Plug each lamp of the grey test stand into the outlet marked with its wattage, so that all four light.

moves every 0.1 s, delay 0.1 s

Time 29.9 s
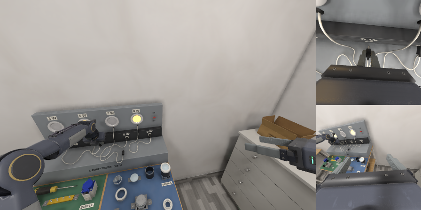C525 R579567319449543574586520548110e563554213 L401640388493591541598500519014e413563289

hold
hold
L500499501
L500500504499500500500
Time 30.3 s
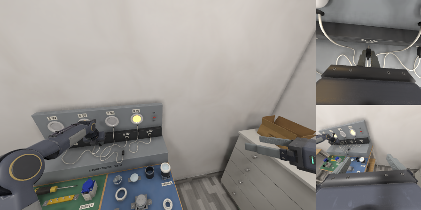C525 R579567319449543574586520548110e563554213 L401639388493591541598500519014e412563289

L499500506
L499499507
L498499506
L499499507
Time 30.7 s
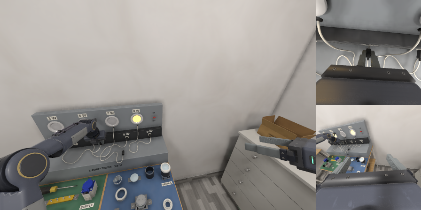C525 R579567319449543574586520548110e564554213 L401639391493592540598500519014e413565292

L498499508
L498499510
L497499513
L497500514
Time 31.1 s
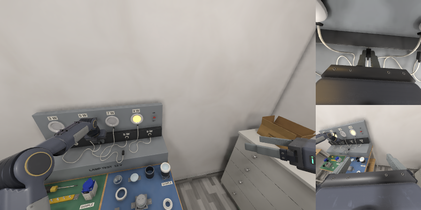C525 R579567319449543574586520548110e563554214 L400639393493592538598500519014e413567295

L498500512503500501500
L498500510
L499500507
L499500503
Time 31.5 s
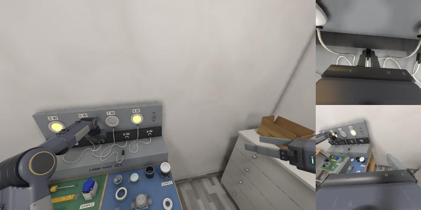C525 R579567319449542574586520548110e563554214 L400639394493592537598500519014e413569297

L500499500
L501499499
L501499499
L501499499
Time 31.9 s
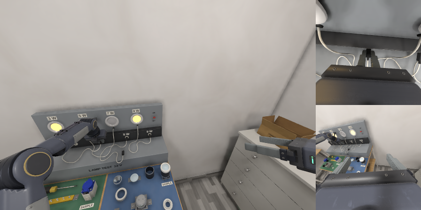C525 R579567319449543574586520548110e564554213 L400639393492591540598500519014e413567294

hold
hold
L501499499500500500516
hold
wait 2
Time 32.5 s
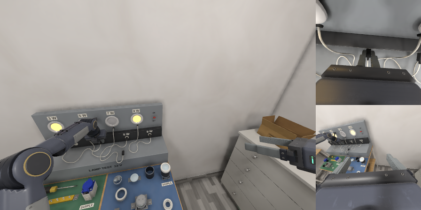C525 R579567319449543574586520548110e564554213 L401639393492591540598500519019e413567294

hold
hold
L500495498
L500487496
L507481488
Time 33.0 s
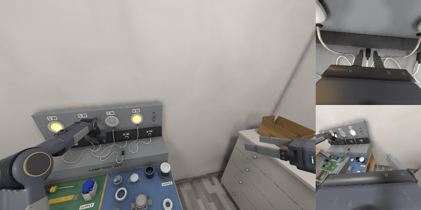C525 R579567319449543574586520548110e564554213 L401639392492591540598500519030e413566293

L517481476501500500500
L529485466
L538489464501501500500
L545494469501501500500
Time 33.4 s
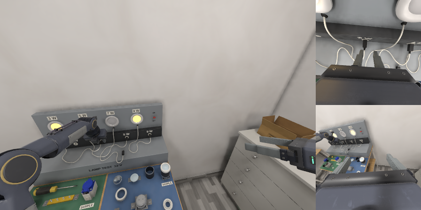C525 R579567319449543574586520548110e564554213 L407632384492591541598500519030e415558285

L551498477502500500500
L554502486
L552506492501501500500
L545508497
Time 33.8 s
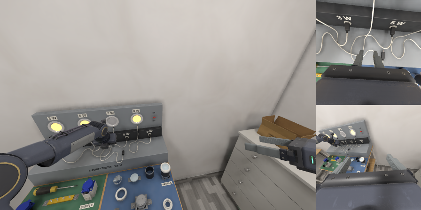C525 R579567319449543574586520548110e563554213 L427631374492590543598500519030e422551277

L531508500
L518506501500500500500
L507503501
hold
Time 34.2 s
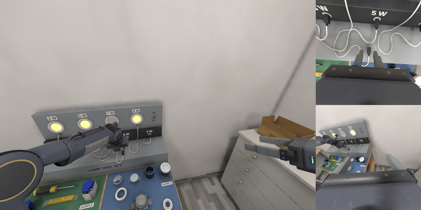C525 R579567319449543574586520548110e563554213 L442634374492590543598500518030e428550279

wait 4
L499500499
hold
hold
L499499499
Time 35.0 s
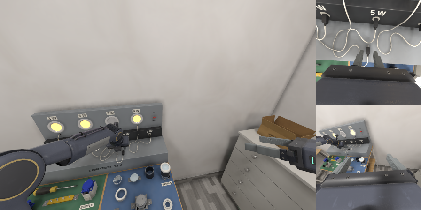C525 R579567319449543574586520548110e563554213 L442635374492590544598500518030e428551279

hold
L500500499500499500492
L500507500501498500500
L500515501501497500500
L499521502500496500500
L499523503500496500500
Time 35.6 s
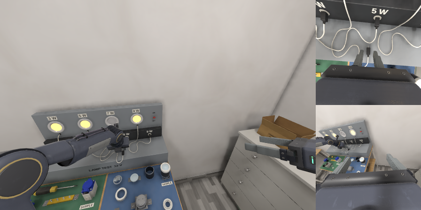C525 R579567319449543574586520548110e563554213 L442638375491589544598500520023e429551281

L499520503
L500514501
L499507500
hold
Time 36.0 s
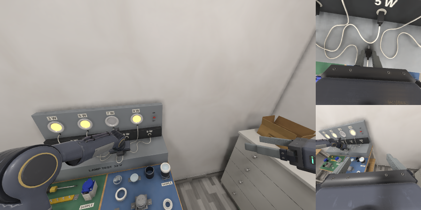C525 R579567319449543574586520548110e563554213 L442646376489589543597500524022e431553285

hold
L500499499500500500478
hold
hold
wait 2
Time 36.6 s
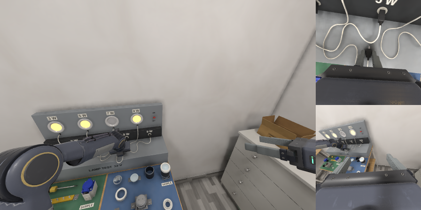C525 R579567319449543574586520548110e563554213 L441647376489589543597500524018e431554286

hold
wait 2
L500491499
L498482499
L489472497
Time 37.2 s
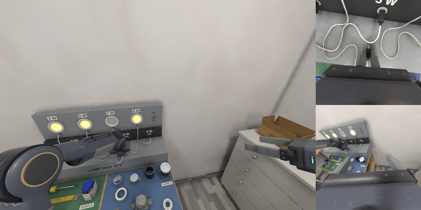C525 R579567319449543574586520548110e563554213 L441646376489589543597500524014e431553285

L477469495500501500500
L463473494501502500500
L452482493
L447492493500501500500
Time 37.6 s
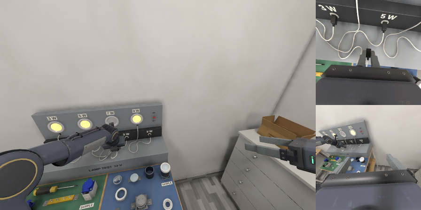C525 R579567319448543574586520548110e563554213 L433634375490589544598500522014e425551278

L445497494
L445500495
L444499495
L445499494501501500500
